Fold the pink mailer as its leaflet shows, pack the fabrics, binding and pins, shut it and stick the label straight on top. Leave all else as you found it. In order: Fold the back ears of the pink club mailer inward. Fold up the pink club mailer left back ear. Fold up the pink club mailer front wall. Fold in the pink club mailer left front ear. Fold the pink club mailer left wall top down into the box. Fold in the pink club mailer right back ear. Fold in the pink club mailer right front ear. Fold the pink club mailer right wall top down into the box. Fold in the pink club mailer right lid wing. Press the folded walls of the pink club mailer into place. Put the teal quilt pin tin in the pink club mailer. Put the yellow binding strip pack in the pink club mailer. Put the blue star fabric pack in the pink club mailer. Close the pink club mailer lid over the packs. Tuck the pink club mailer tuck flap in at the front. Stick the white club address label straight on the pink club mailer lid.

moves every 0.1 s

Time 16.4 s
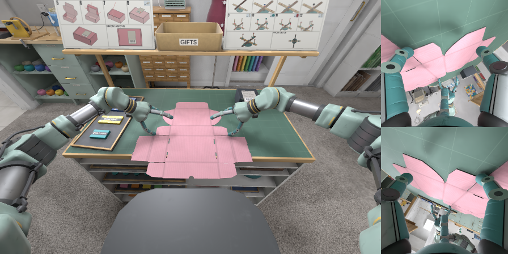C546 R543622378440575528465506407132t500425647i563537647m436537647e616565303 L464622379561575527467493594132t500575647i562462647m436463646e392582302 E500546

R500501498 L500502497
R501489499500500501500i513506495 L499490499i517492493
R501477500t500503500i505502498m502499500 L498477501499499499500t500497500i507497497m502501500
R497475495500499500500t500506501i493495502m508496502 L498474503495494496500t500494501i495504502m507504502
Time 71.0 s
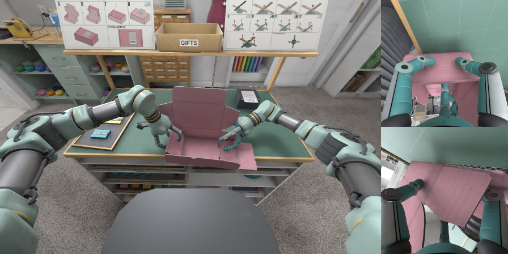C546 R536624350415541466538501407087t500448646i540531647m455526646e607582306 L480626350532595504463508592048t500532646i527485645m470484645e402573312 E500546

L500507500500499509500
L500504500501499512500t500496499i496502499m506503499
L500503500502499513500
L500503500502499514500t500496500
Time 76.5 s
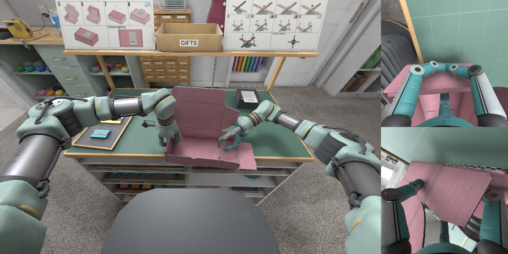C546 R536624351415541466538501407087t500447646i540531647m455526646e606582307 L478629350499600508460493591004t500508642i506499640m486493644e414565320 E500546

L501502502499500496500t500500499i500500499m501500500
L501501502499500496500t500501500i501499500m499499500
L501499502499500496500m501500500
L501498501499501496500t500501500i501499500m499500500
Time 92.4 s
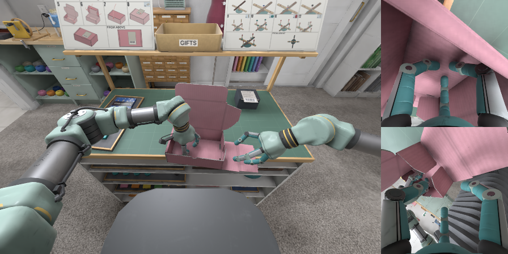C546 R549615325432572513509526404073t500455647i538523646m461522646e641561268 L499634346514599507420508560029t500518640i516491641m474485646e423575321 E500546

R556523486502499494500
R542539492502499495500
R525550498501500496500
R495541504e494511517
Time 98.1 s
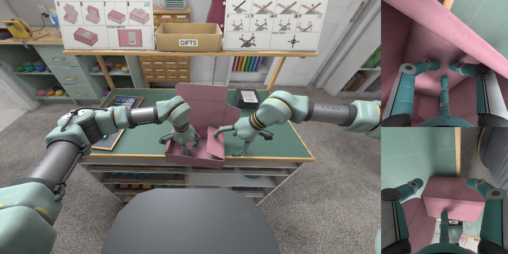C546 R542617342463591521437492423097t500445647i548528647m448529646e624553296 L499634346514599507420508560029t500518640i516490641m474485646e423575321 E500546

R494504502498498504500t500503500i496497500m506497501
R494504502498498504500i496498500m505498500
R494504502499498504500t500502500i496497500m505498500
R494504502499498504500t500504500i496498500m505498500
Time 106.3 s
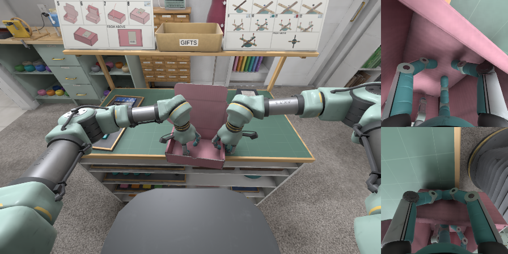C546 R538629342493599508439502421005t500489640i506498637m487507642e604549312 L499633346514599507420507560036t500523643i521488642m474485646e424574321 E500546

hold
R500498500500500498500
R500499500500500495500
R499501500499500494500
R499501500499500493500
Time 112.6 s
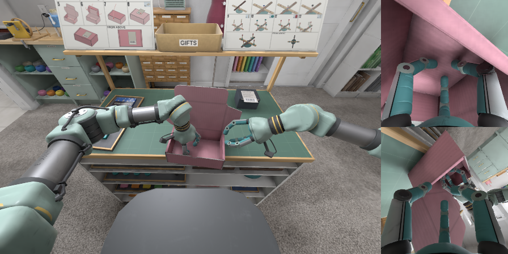C546 R541606338423562518436428473040t500462649i520512646m480512646e635565278 L499633347513599507420506560036t500524643i521488642m474485646e424574322 E500546

R531487491517487497500t500510497
R529488496517487497500t500504498i504503500m495503500
R527491504517487497500
R521493514518487497500t500497500i505503500m495503500
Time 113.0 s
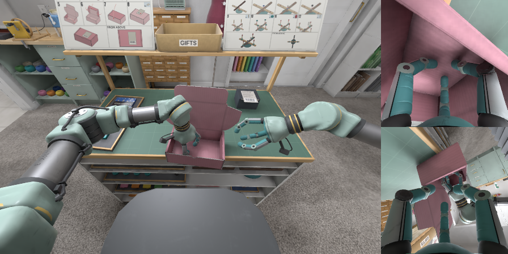C546 R551602336423561519439438451042t500470647i525515646m475514646e640563271 L499633347513599508420506560036t500524643i521488642m474485646e424574322 E500546

R515497522518488497500t500497500m497502500
R509499526518488497500t500495500i505502500m495503500
R506501528517488496500m497502500
R505501528517487496500t500495500i504502500m495503500
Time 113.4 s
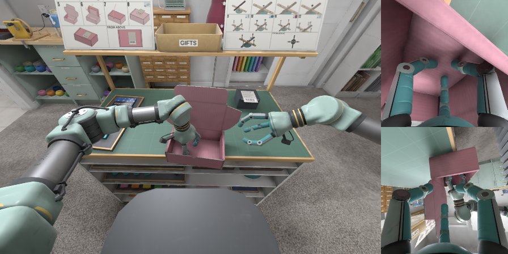C546 R555602342422559520445450433051t500466647i529517646m471517647e638565273 L499633347513599507420506560036t500524643i521488642m474485646e424574322 E500546

R505502529517487496500i503502500m497502500
R500502527518487497500t500495500i505503500m495503500
R492503523518488497500m497502500
R477503516515490497500t500497500m497502500e488504520
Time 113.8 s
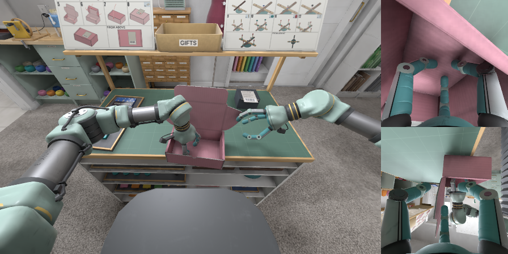C546 R556603352421558520456469416063t500460647i534520646m466520647e635567279 L499633347513599507420506560036t500524643i521488642m474485646e424574322 E500546

R461503509511493498500
R458501499
R470499489502501500500
R484497480499505500500
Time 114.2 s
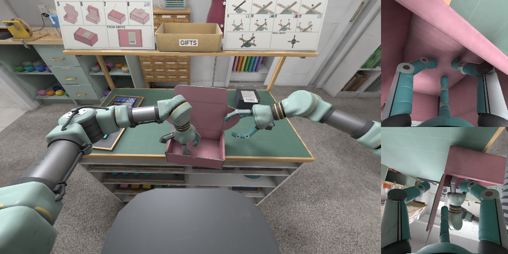C546 R544603353421558521461478411066t500459647i535520646m464521647e632568284 L499633347513599507420506560036t500523642i521488642m474485646e424574321 E500546

R492498473498508500500
R489498472497509501500
R484499474497509501500
R479500479497509501500 Li505497504
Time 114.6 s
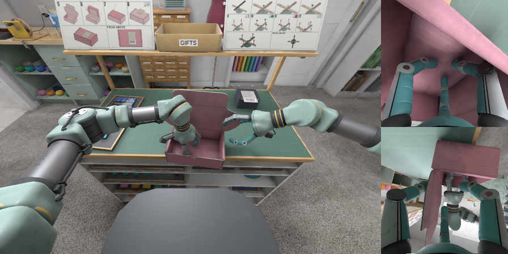C546 R542603346423558526453476415067t500457647i535520646m464521647e635566279 L499633347513599507420506560036t500524643i521488642m474485646e424574322 E500546

R474500484498510500500
R470499489499511500500t500505499
R466498495500512500500t500507499
R465497503502511500500t500508499
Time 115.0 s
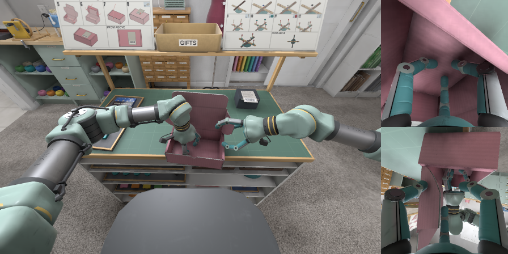C546 R533603341427559536442475423069t500454647i535520646m464521647e634566281 L499633347513599507420506560037t500524643i521488642m474485646e424574322 E500546

R466497511503510499500t500508499
R469497518504509499500t500509499e477510530
R473498522504508498500t500508499
R480500525504507498500t500504500
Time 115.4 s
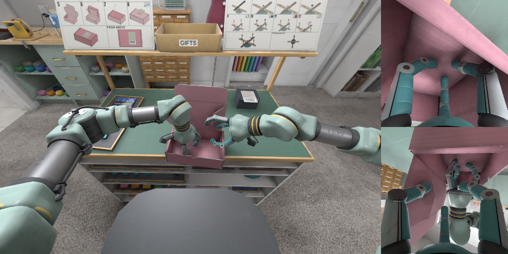C546 R524602346433558546433478429063t500463646i535520646m464521647e627569290 L499633347513599508420506560036t500524643i521488642m474485646e424574322 E500546

R486501525504506498500t500501500
R491502523503505498500t500498501
R494503521t500496501
R496503516t500495501 L498516498
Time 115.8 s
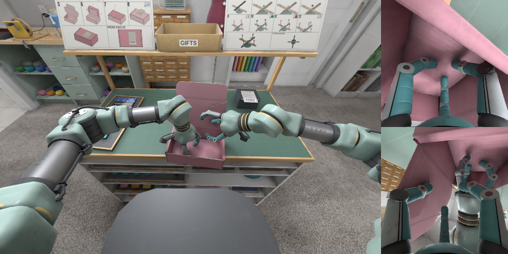C546 R521603353437558552428482433062t500465646i535520646m464521647e622572296 L499633347513599508420506560036t500524643i521488642m474485646e424574322 E500546

R498503511t500494501
R503500496499498501500t500493501
R511496476497494502500t500492502e519489482
R523494464495489503500t500491502e529483469
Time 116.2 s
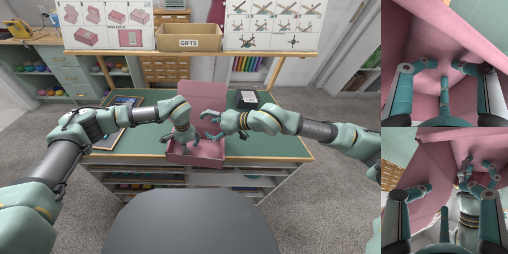C546 R521603353436558551429481432064t500462646i535520646m464521647e623571295 L499633347514599508420506560036t500523642i521488642m474485646e425574322 E500546

R535495464494486503500t500492501e535479460
R540498475495484503500e531481461
R540500488496484502500t500497500e524484468
R531500497498487502500t500501500e514491479
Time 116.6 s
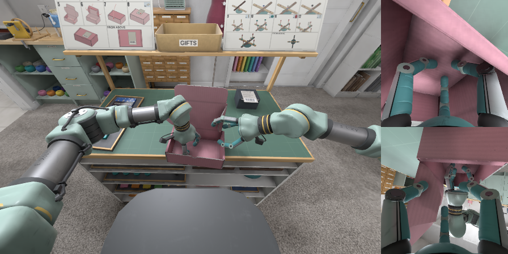C546 R533602343427559536442475423069t500455647i535520646m464521647e633565283 L499633347513599508420506560036t500523643i521488642m474485646e424574322 E500546

R518498501t500503500e507496489
R507498501500496501500t500504500e502499496
Re500499500
hold
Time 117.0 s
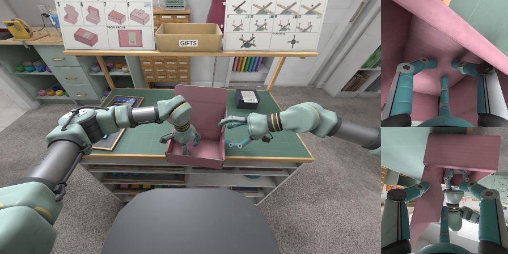C546 R537602343424558530448474419066t500458647i535520646m464521647e635564280 L499633347513599507420506560036t500523642i521488642m474485646e424574321 E500546

R499500500
hold
L499514498
L498504497t500508504i506497504m499500500
L498492496t500510504i508496504m497499500
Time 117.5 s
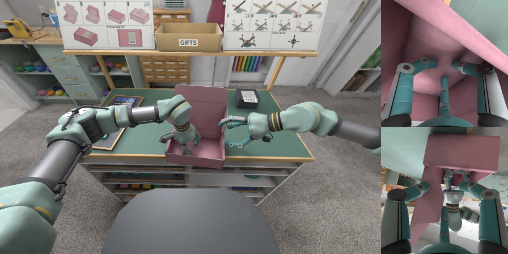C546 R537602343424558530448474419066t500458647i535520646m464521647e635563280 L499633347513599507420506560036t500524643i521488643m474485646e424574321 E500546

L498480495t500511504i509495504m497498500
R500499497499500499500t500499499i501501500m499500500 L497467494t500510503i509494503m497498500
R508499485497502496500 L497450492i504497501
R513501472494505491500t500497500i503502500m497502500 L495441489t500503500i503498500m497499500
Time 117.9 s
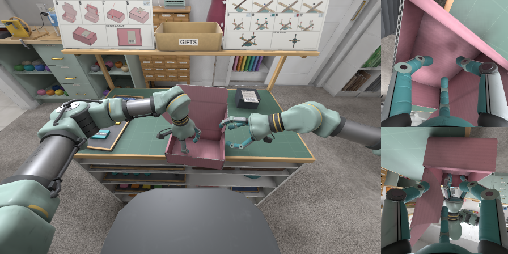C546 R539602340426560530447473420068t500458646i536521646m464521647e635563278 L499622344514599507420508560053t500535647i530483647m470483646e423569321 E500546

R504503463489508484500i503502500 L485442488499500500500m498499500
R487504460485511479500t500496500i504502500m496502500 L473450487t500504500i504498500m496498500
R471504464483513475500 L459466489498499501500
R462503468482515473500t500496500i503502500m497502500 L450480490497499502500t500504500i503498500m497498500
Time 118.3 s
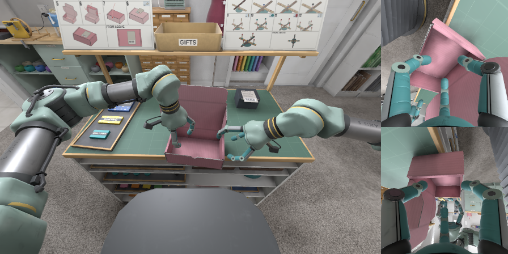C546 R535605328445579526432475431076t500454646i540523646m460523647e633558282 L489607340514599506420508559061t500538647i533481646m466481646e415558320 E500546

R458502472482516473500t500496500i504502500m497502500 L445490491497499502500t500504500i503498500m497498500
R456502474482516473500i504502500m496502500e421466579 L444494490497499502500t500504500i504498500m497498500
R455502476482515473500t500496500i504502500m496502500 L444496490497499502500t500504500i504498500m496497500
R453502476483515473500i503502500m496502500 L444497490497499503500t500504500i504498500m496498500
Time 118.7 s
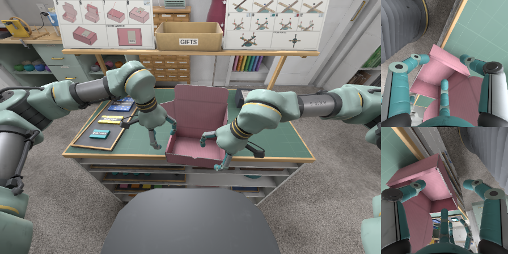C546 R524606320471594516417484447084t500450646i543525646m457525647e610547307 L474605338512599503419508558069t500543647i537479646m464479646e401555313 E500546

R453505476486514475500t500496500i504502500m496502500 L444500491497499503500t500505500i504497500m496497500
R454511476492513477500t500497500i503502500m497502500 L444503491m496498500
R462524479506509483500t500495500i504503500m496502500 L444505492497499502500t500505500i504497500m495497500
R469536482518505489500i503502500 L445506492497499502500i504498500
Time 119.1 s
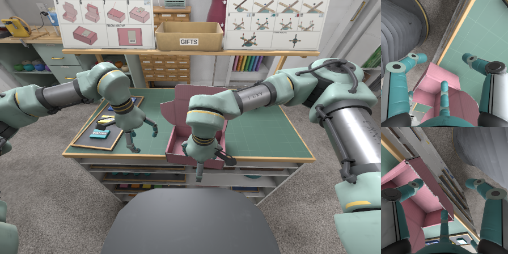C546 R509611313502599511408506462094t500445647i548528646m452527647e578541322 L453606335509600500418508557081t500549647i541476646m458476646e388554303 E500546

R479548487520501495500t500498500 L446507492497499503500t500505500i505498500m495497500
R486552493 L446508492497499503500m497498500
R494539501 L446508493497499503500t500505500i505497500m496498500
R499521507 L446508493497499503500
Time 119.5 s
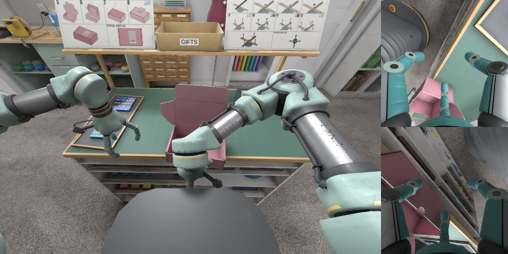C546 R505626311505597525408514464097t500444647i549528646m451528647e562549325 L435609333506600496417508556091t500554647i546473646m454473646e378554293 E500546

R501506510 L446508493t500505500i505497500m495497500
R502501510 L446507492498499503500i503498500
R502499510 L446507492498499503500t500505500i504497500m495497500
R502499511501499501500 L446507493497499503500t500503500i503498500
